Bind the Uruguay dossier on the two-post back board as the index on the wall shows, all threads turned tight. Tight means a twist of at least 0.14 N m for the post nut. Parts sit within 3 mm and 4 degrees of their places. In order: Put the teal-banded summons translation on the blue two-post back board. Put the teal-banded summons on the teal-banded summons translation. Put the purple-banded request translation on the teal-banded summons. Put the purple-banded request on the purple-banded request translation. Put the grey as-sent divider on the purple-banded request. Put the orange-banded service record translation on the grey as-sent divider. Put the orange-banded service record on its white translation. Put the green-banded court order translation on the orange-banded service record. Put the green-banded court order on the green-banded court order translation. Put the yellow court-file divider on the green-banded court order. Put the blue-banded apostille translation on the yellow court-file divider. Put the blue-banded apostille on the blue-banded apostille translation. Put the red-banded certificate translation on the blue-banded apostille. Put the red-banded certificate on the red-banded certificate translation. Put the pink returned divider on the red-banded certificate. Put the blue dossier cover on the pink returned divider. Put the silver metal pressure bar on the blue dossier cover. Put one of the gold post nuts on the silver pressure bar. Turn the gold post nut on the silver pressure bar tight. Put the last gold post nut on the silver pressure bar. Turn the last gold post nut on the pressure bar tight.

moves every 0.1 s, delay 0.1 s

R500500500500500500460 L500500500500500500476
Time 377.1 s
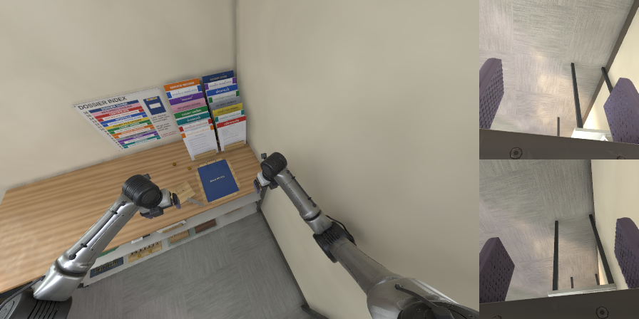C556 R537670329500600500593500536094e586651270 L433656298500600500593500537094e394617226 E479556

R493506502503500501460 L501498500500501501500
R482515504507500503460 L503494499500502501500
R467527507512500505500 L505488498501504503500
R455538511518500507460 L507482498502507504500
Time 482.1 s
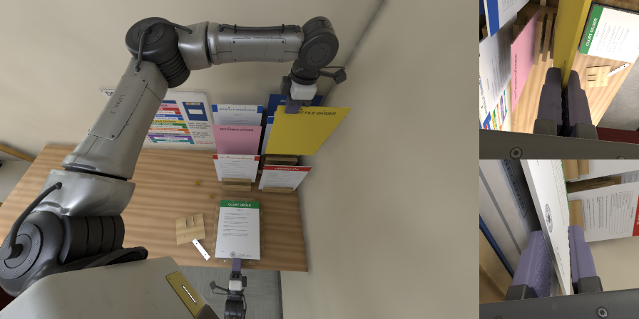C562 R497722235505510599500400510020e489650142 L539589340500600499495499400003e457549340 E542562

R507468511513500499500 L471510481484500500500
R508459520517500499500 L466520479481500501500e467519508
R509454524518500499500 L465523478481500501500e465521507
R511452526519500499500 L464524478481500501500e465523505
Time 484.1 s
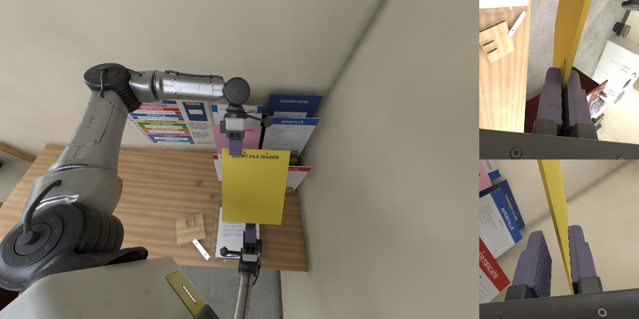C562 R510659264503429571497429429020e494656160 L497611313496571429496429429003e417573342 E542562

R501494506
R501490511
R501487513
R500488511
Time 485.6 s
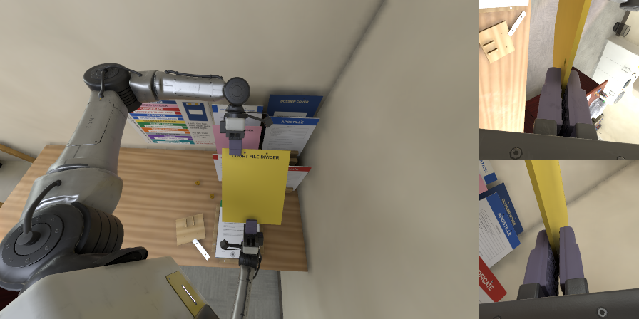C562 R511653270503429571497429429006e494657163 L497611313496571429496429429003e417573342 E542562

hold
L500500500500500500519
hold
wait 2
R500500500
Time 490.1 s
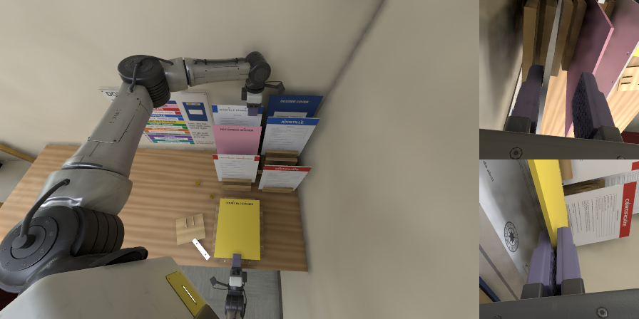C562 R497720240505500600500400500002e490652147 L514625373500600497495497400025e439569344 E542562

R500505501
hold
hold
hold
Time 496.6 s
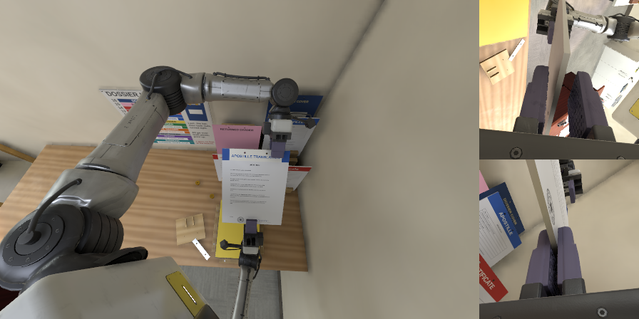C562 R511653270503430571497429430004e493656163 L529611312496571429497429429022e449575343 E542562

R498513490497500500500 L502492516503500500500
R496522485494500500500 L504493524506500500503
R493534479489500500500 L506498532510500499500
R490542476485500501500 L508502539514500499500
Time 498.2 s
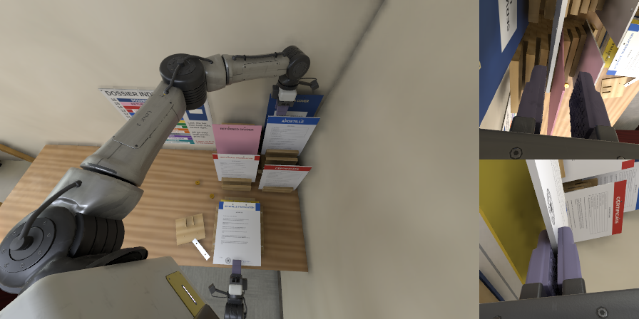C562 R497714234505500600500400500004e488649139 L541620367499600492495492400025e466566339 E542562

R500500501 L500507500
R501500501500500500500
hold
hold
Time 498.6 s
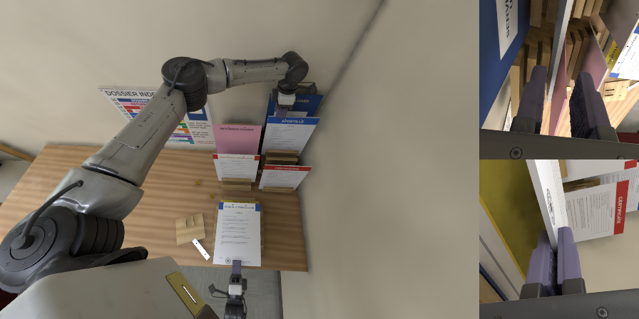C562 R497714234505501600500400501004e488649139 L541622367500600493495493400025e466568339 E542562

R500499503 L500503500
R500499506 L500506500
R501500510 L500512499
R501501512 L500516499
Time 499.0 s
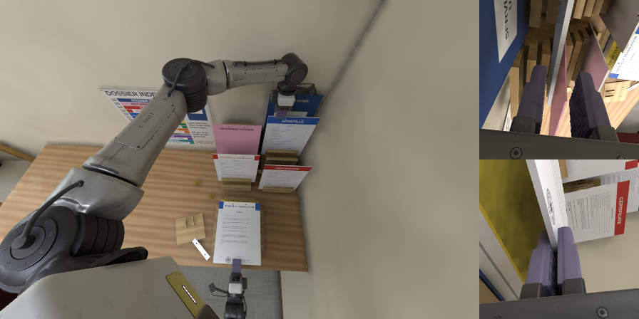C562 R497714236505501600500400501004e488649140 L541624367500600493495493400025e466569339 E542562

R501502511 L500516499
R500504509 L500514499500500500475
R500506505 L500510499
R500507502 L500505500
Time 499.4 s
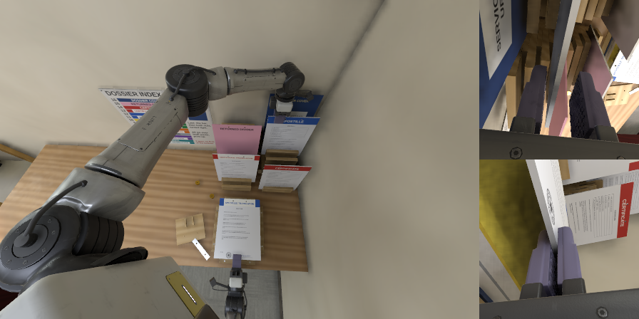C562 R497716240505501600500400501004e489651143 L541631367499600493495493400025e467572339 E542562

R500509500501500500500
R500509500
R501507500e505501509
R501504500
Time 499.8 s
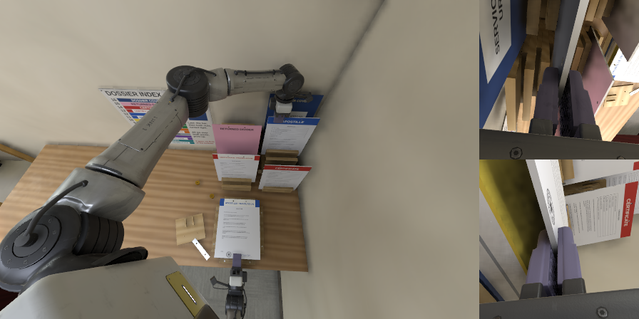C562 R497720240505500600500400500004e490652147 L541631367500600493495493400004e467573339 E542562

R500502500
hold
hold
hold
R501499500500500500500 L501492500
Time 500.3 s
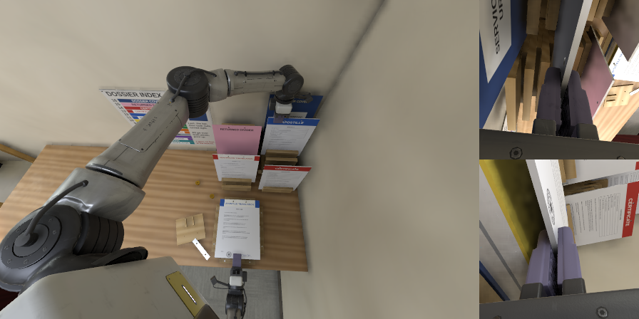C562 R497721240505501600500400501004e491653149 L541632367500600493495493400004e467573339 E542562

R501498501498500500500 L501482499
R500497501497500500500e499499496 L501466499501500499500e496480502
R500497500496500500516e497496493 L500454500e494473502
R500497500497500500500e497497494 L500446500502500499500
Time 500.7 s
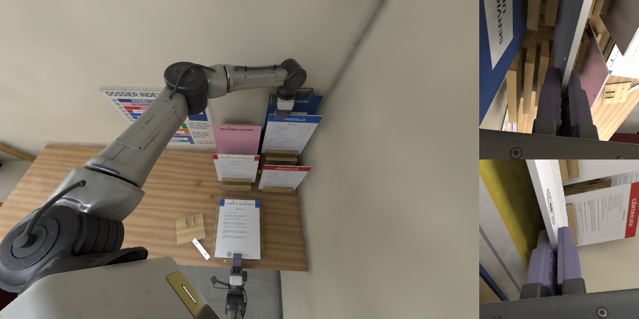C562 R497721240505504600500400504004e490652147 L541625366499600494495494400004e466569340 E542562

R500498501499500500500 L500444499
R500499501500500500500 L500444498502500500500
R500500500 L500445498502500500500
R500501497499500500500 L501445495503500499500e501471496
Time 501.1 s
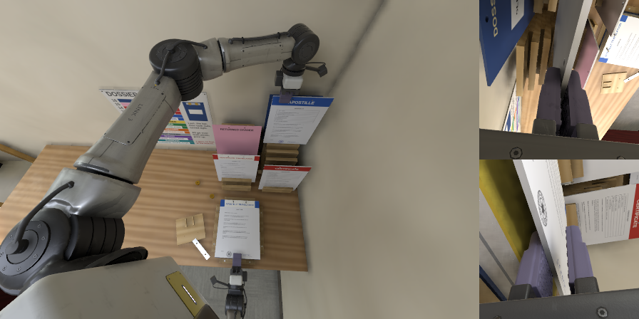C562 R497720240505508600500400508020e489651145 L541601366499600496495496400004e464557339 E542562

R500502493 L501446492505500499500e499471495
R500502488498500500500 L500447486507500499500e496471495
R499501484 L498451481507500499500e493472495
R500497485501500500500 L495460478505500499500e490476496
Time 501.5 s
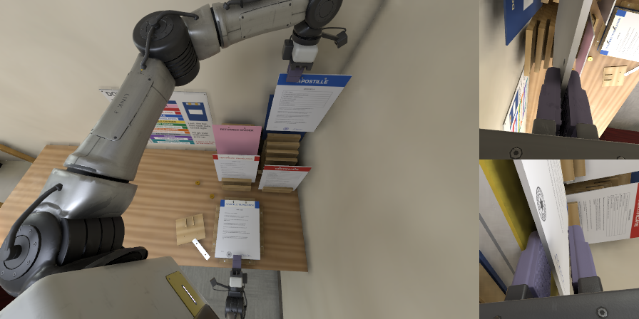C562 R497721238505509599500400509020e489651143 L541581363500600502495502400004e464545337 E542562

R501490490504500500500 L491474477501500500500e486485498
R505478501508500500500 L483496474494500500500e480499505
R507468512513500500500 L476517472487500500500e473514511
R508460521517500499500 L471530471483500501500e469523513
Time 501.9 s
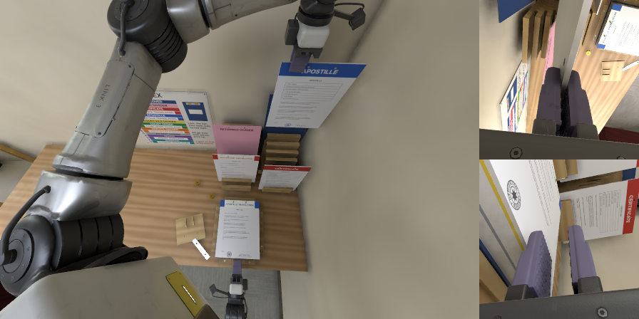C562 R497718233505506600500400506020e489649139 L538566354500600507495507400004e458538337 E542562

R509456525519500499500 L469535470481500501500e467525512
R510454525519500499500 L468536470481500501500e465526510
R510455525519500499500 L468537470480500501500e466528508
R510455525519500499500 L469537469480500501500e467529506
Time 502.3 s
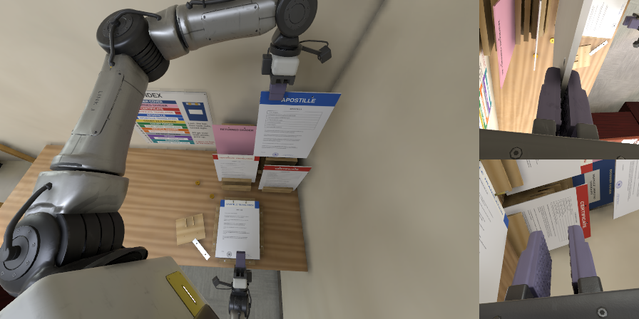C562 R502698244504478597499403478020e490650141 L524581339499598479495479402004e444549342 E542562

R510455524519500499500 L469536470480500501500e468530504
R510455524519500499500 L468535470480500501500e467527501
R510456524519500500500e503508522 L468535470480499501500
R510457523518500500500e504505525 L469534471481499501500
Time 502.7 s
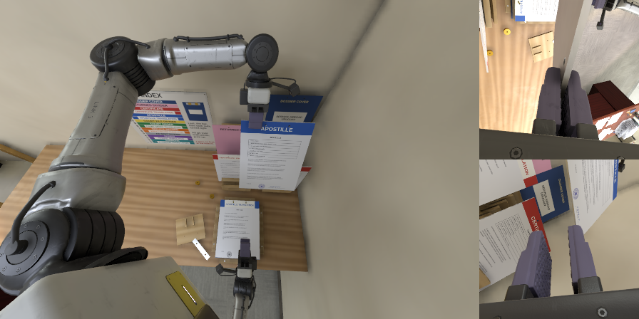C562 R506678254504451587497413451020e492654148 L510596326497588452495452412004e430560344 E542562

R509460521517501499500e505503525 L472530474483500500500
R507471515513501499500e504505519 L479525480487500500500
R504481509508500500500e502503512 L486516487491500500500
R502491505504500500500 L494507494495500500500
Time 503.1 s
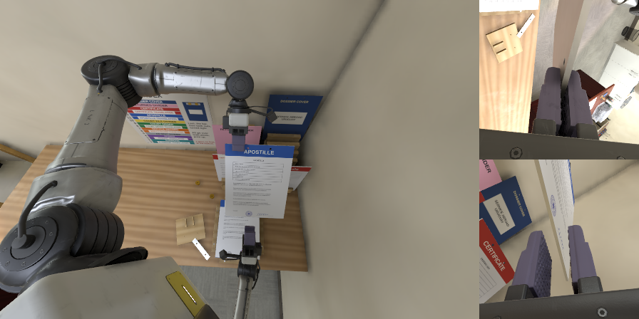C562 R510662263504432573496427432020e494656158 L498609315497574433496433426004e418569343 E542562

L498502498
hold
hold
hold
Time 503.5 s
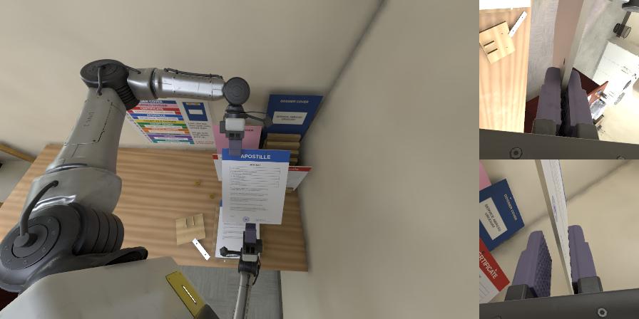C562 R510659264504429570496429429020e494656160 L497611313497571430497430429004e417571342 E542562

L500499501499500500500
R500498501
R500496504
R500492508 L501500500
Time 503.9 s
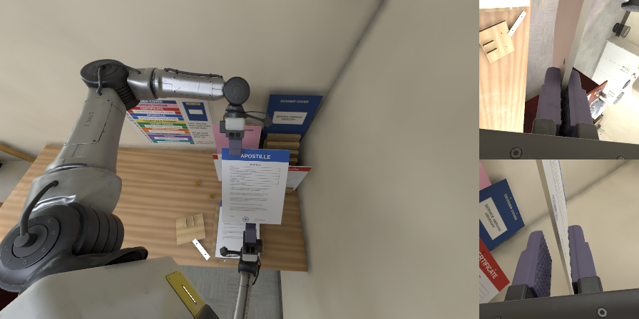C562 R510659264504429571496429429020e494656160 L496611313496571429497429429004e417571342 E542562

R501488512
R501487513
R501490510
R500494506
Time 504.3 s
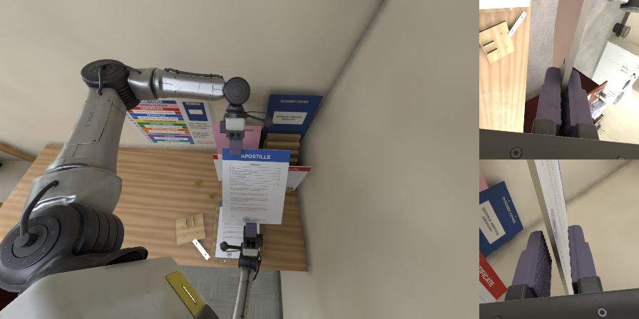C562 R511654269504429570496429429020e493656162 L497611313496571430497429429004e417571342 E542562

hold
hold
R500500500500500500480
hold
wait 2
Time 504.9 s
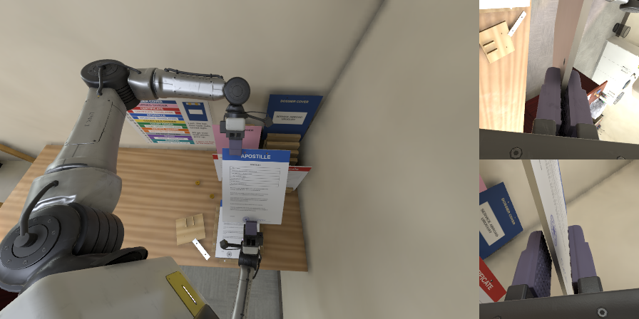C562 R511653270504429570496429429020e493656163 L497611313496571429497429429004e417571342 E542562

hold
hold
L500500500500500500518
hold
hold
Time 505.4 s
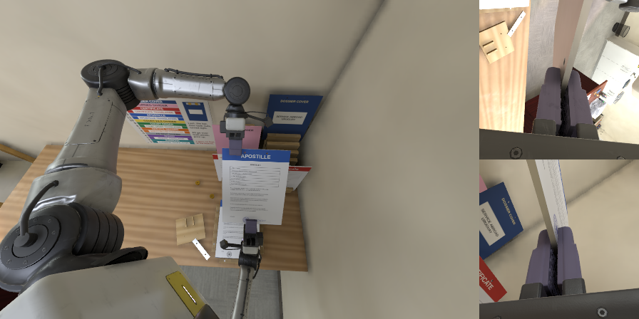C562 R511653270504429571496429429004e493656163 L497611313496571429496429430004e417571342 E542562

hold
hold
hold
L500499501
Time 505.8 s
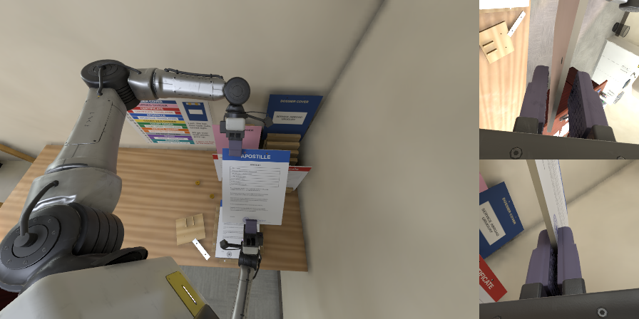C562 R511653270504430571496429430004e493656163 L497611313496570429496429430022e417571342 E542562

R500501498 L500497503
R499505496500500500500 L501495507501500500500
R498513491497500500500 L502497512503500500500
R496522485493500500500 L504501515506500500503
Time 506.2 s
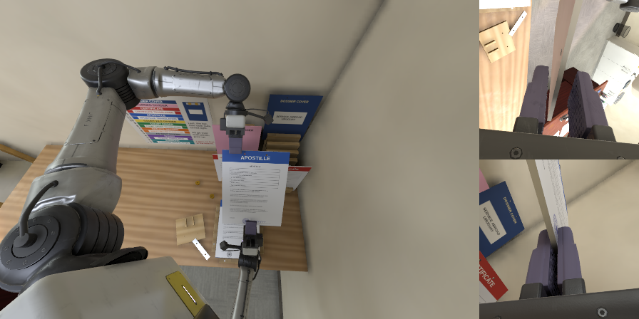C562 R510655269504430571496428430004e493656162 L497610315497571430496430429022e417570342 E542562

R493534479488500501500 L508512517510500500500
R490542475485500501500 L511523517514500499500
R489546473484500501500 L513531517516500499500
R489548473483500501500 L513533518517500499500
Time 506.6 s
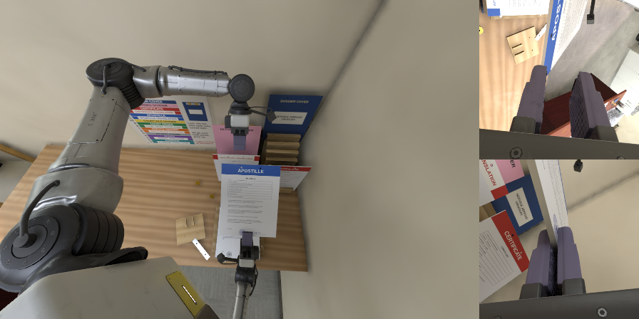C562 R507671259504445584497416446004e492654153 L501616323497582443496443418025e420570343 E542562

R489548473482500501500 L513533518518500499500
R488548472482500500500 L513533518518500499500
R488548472482500500500 L513533517518500499500
R489547472483500501500 L513532518518500499500
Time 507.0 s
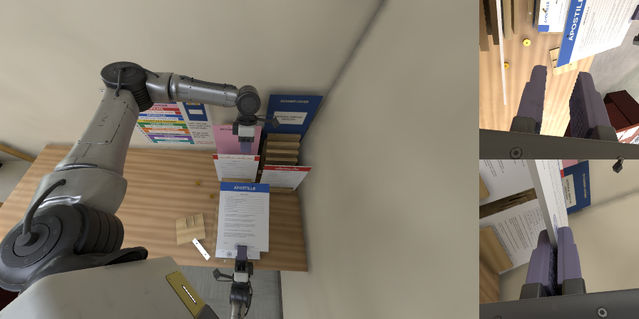C562 R503689249505467594498405468004e490651144 L506629330498593462495462407025e426573344 E542562

R489546473483500501500 L512532517517500499500
R490542475484500501500 L511532515515500499500
R493532481489500501500 L508531509511500499500e512507500
R496520488493500500500 L505528505507500499500
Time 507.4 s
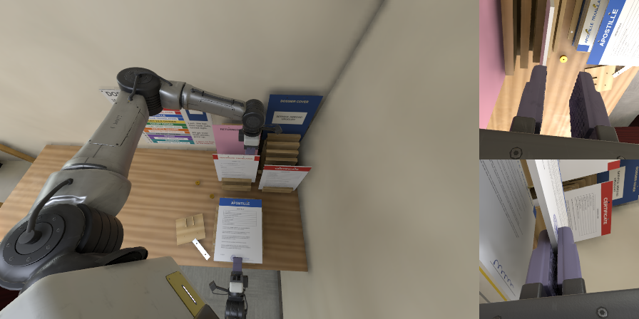C562 R497711236505496600500400496004e488649140 L512645337499599488495488401025e432577344 E542562

R498509496 L502521502504500500500
L500514500
R500500500 L500506500
hold
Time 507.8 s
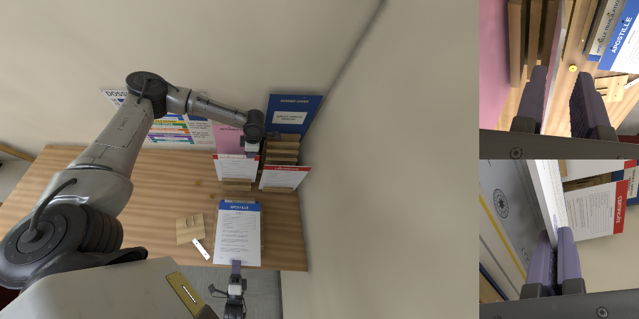C562 R496715234505501600500400501004e488649140 L512653338499600493495493400025e435580344 E542562

L500500500
hold
R500499501
R500499503 L500503500
R500500507 L500506500
R500501511 L500511499
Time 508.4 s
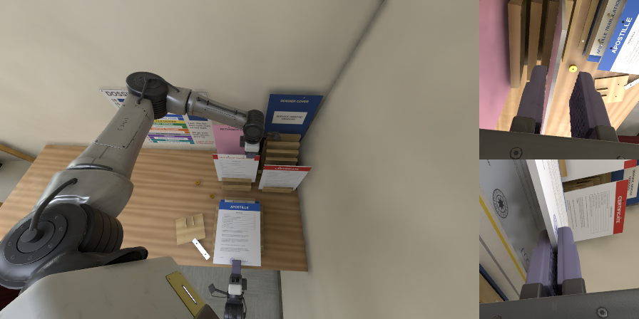C562 R497715234505500600500400501004e488649140 L512653338500600493495493400025e435580344 E542562

R501502514 L500515499
R500503511 L500516499
R500505507 L500515499500500500475
R500508503500500500500 L499510499
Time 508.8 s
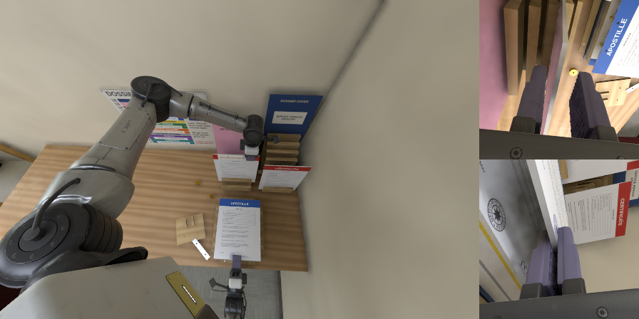C562 R497716239505500600500400500004e488651144 L512659338499600493495493400025e437583343 E542562

R500509501499500500500 L500505499
R500507500 L500502500
R500505500
R500503500
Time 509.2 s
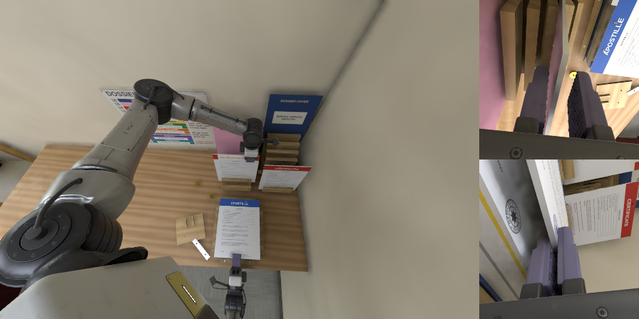C562 R497719240505502600500400502004e489652147 L512662337499600493495493400017e437585343 E542562

hold
hold
hold
hold
R500498500499500501500 L500492500
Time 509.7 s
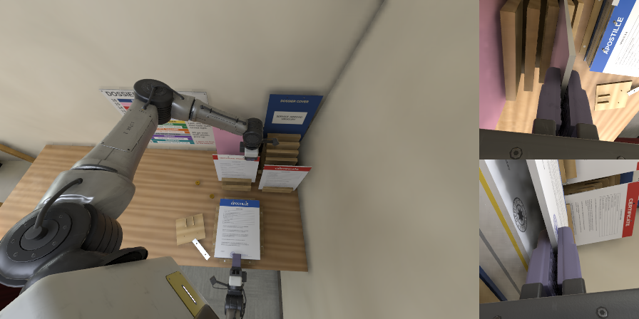C562 R497720240505502600500400502004e489652148 L512662337499600493495493400004e437585343 E542562

R500498500498500501500 L500482500
R500497501497500500500 L500467500501500500500
R501496501497500500516 L500455500e493476503
R500497501498500500500 L500448500501500500500e493471503
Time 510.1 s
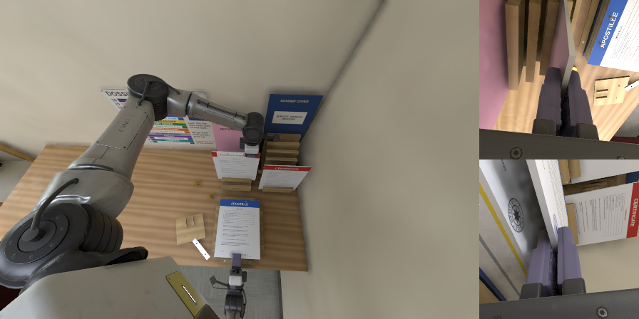C562 R497719240505507600501400507004e489651146 L512652337500600494495494400004e435581343 E542562

R500498500 L500446500
L500446499501500500500
R500500499500500500500 L501446499501500500500
R500502496499499500500 L501445500501500500500
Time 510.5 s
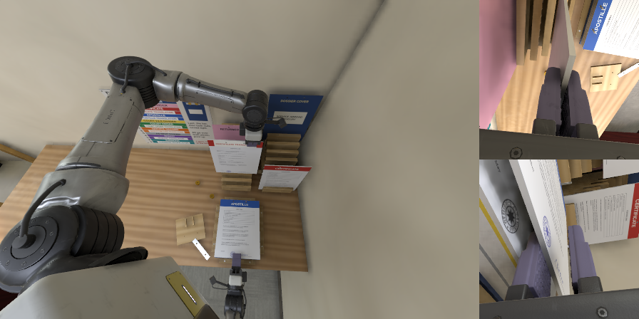C562 R497719240505508600501400508020e488651144 L512629337500600495495495400004e432570344 E542562

R500502493498499500500 L500445500501500500500e496475499
R499502487 L500446499501500500500e499472498
R499501484 L500447499501500500500
R500496486502500500500 L502455496499500500500
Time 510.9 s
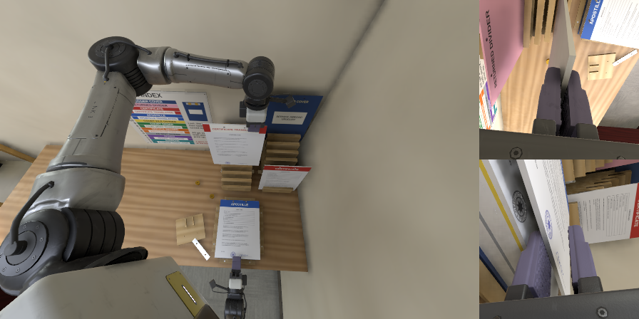C562 R497720237505510599500400510020e489650142 L512608336500600497495497400004e430559344 E542562

R502488492505500500500 L505466493496500500500
R506477504509500499500 L508486489491500501500
R508467515514500499500 L512502484486500501500
R510460522517500499500 L514513481483500501500
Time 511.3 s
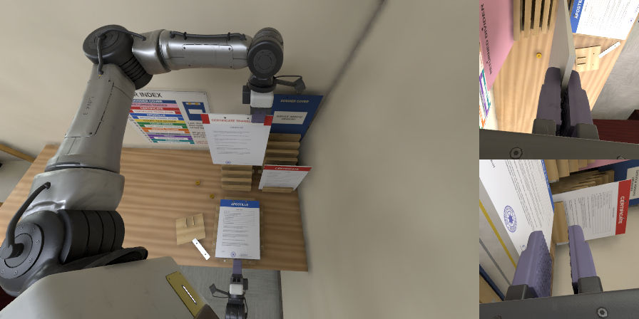C562 R498712235505500600500400500020e489648138 L515594333499599487495487401004e433554343 E542562

R510457524518500500500 L514516480482500501500
R510456525519500500500 L514517479482500501500
R510456524519501499500 L514517479482500501500
R510456524519501499500 L515516479481500501500e516516500
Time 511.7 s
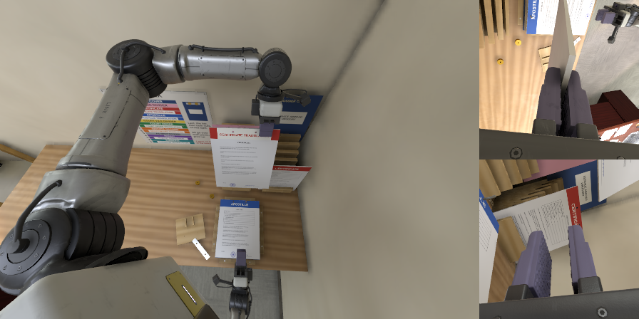C562 R502694245505473596499404473020e490650141 L521601323498592461496461408004e439561344 E542562

R510456524519500499500 L514516480481500501500
R510457524518500499500 L514515481482501501500
R510457523518500499500 L513514483484501501500
R510459522518500499500 L509511486488500501500
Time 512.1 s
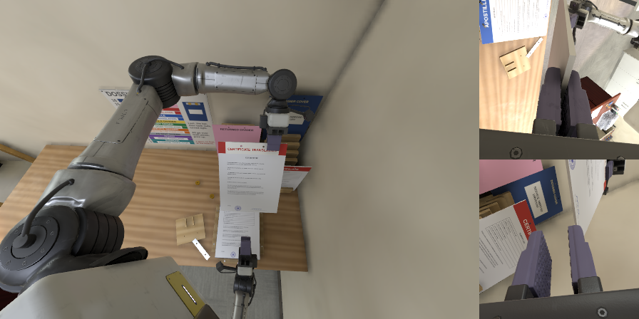C562 R506677255504451587497413451020e491653149 L526608316497579439496439421004e446569344 E542562

R509462521516500499500 L505507492492500501500
R506472516512500500500 L503503496496500500500
R504482509508500500500
R502491504504500500500
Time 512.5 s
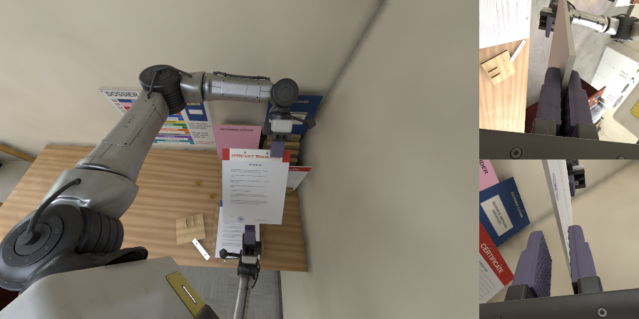C562 R510661263504431572497428431020e493656158 L529611311497571430496430429004e449575343 E542562

L499499501499500501500
hold
hold
R501498502
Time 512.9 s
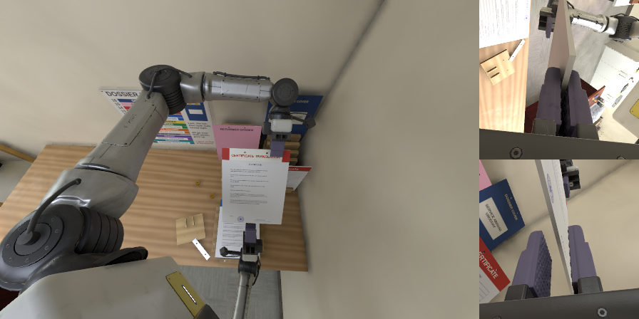C562 R510659264504429571497429429020e493656160 L529611312497571429496429429004e449575343 E542562

R501494506
R500489511
R500487514 L500500500
R501489512
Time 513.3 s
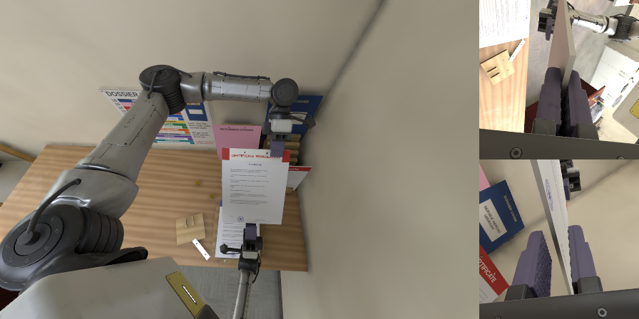C562 R511656267504429571497429429020e493656161 L529611312497571429496429429004e449575343 E542562

R501492508
hold
hold
hold
